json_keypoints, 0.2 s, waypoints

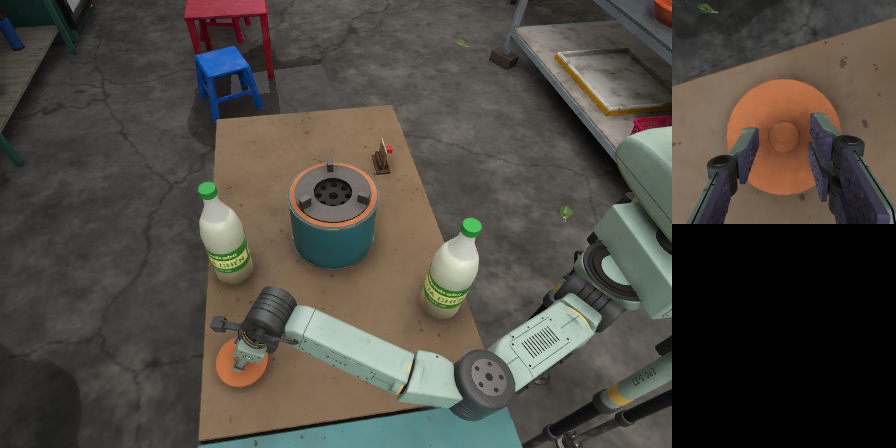R 963 -15 56, 36 -11 -93, -30 -95 0, 43. Base. Camera 811 337 919, -9 -62 -78, -99 13 1
{"arm": {"points": [919.7, -1.6, 167.2, 972.3, 14.5, 56.1, 953.7, -45.2, 56.2]}, "base": [0.0, 0.0, 0.000]}

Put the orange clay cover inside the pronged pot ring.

{"arm": {"points": [923.2, -2.2, 158.0, 976.0, 13.6, 46.9, 957.1, -46.0, 47.0]}, "base": [0.0, -0.2, 0.000]}
